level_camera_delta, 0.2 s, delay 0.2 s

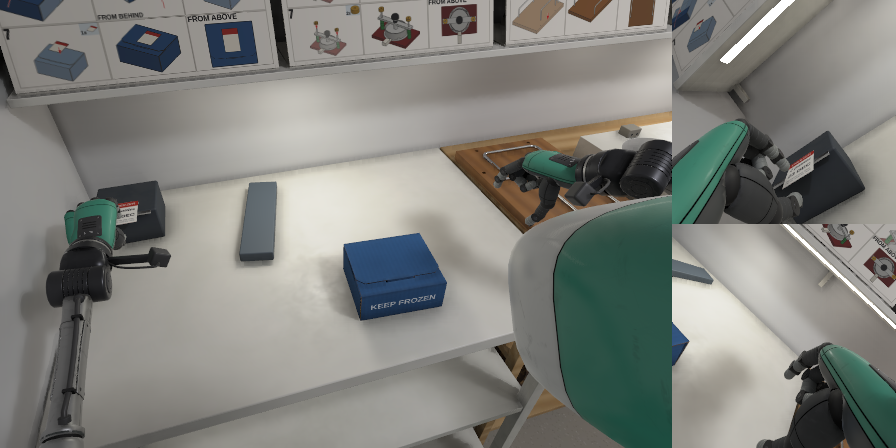R 321 448 614, -17 94 29, -49 -34 80, 50, tips 15 3 124, 15 91 125, 6 44 74, -10 40 66, -21 39 60. L -396 494 597, -21 71 67, 22 71 -67, 15, tips 15 -26 124, 15 -67 125, 6 -44 75, -10 -40 66, -22 -39 60. Base. Camera 1406, 0 63 77, 100 0 0

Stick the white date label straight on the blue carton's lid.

R500500500500500500501t500499500m500500500r500500500l500500499 L496502512500500500493t500495500i500505500m501500500r500500500l500500500 B500500500
